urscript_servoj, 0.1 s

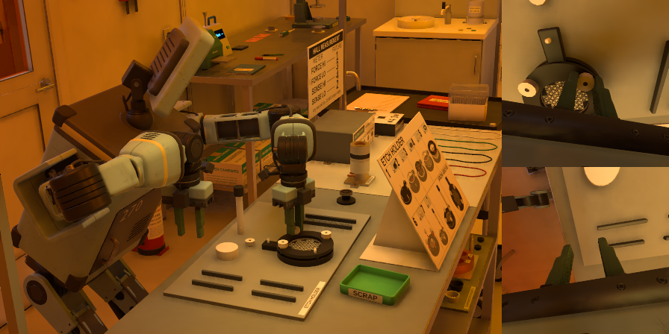R joints 149 44 -96 132 -66 88 -10, 355 -159 116, 1 0 -100, 100 10 1, 38. L joints 126 20 -88 89 -85 94 -129, 530 57 57, 1 -1 -100, 33 95 -1, 23. Torso joints 355. Base. Camera 1175 -1488 832, -42 84 -34, 90 43 -5
servoj([2.5942, 0.7744, -1.6673, 2.2957, -1.1561, 1.5314, -0.1732]) # right
rq_move(167) # right
servoj([2.2051, 0.3421, -1.5304, 1.5559, -1.4819, 1.6367, -2.2547]) # left
rq_move(203) # left
set_torso([0.355])
set_base([0.000, 0.000, 0.0000])

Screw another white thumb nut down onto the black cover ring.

servoj([2.5919, 0.7747, -1.6689, 2.2964, -1.1583, 1.5296, -0.1732]) # right
servoj([2.2018, 0.3417, -1.5306, 1.5519, -1.4797, 1.6360, -2.7558]) # left
rq_move(214) # left
set_torso([0.356])
set_base([0.000, 0.000, -0.0001])
